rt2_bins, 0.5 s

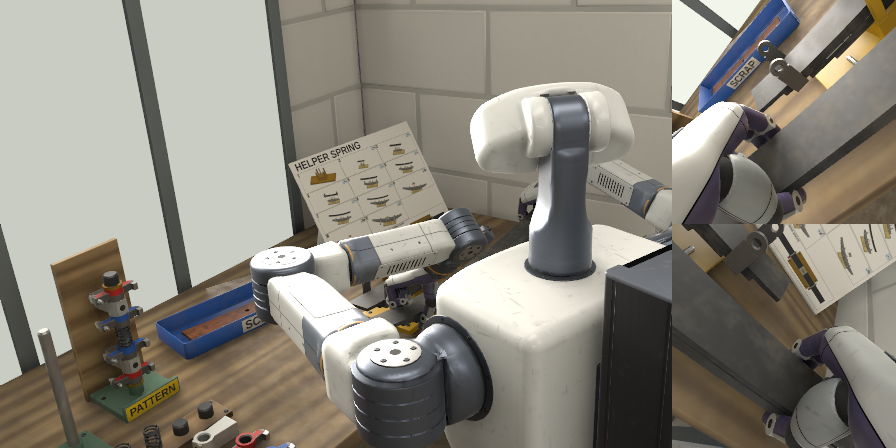R 643 -580 892, 9 -24 -97, 95 31 2, 26, tips 16 26 123, 23 70 125, 6 64 124, -10 43 56, -22 42 51. L 492 -99 893, -2 14 -99, -98 -22 -1, 27, tips 16 -25 123, 23 -72 125, 6 -63 123, -10 -43 56, -22 -42 51. Base. Camera -501 608 1598, 80 -46 -38, -52 -85 -9

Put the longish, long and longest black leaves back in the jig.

0 140 137 169 128 128 128 227 128 128 128 128 128 128 128 128 128 128 128 128 128 128 128 141 137 169 128 128 128 221 128 128 128 128 128 128 128 128 128 128 128 128 128 128 128 128 128 128
